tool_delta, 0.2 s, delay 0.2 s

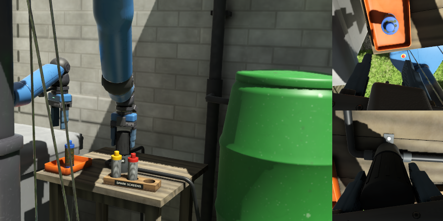R -155 383 1521, -1 100 0, 98 0 -19, 67. L -400 310 1486, 0 100 1, 71 0 -70, 52. Base. Camera 1297, 1 16 99, 100 -4 0

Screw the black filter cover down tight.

R501500501500500513452 L500500500500500500500
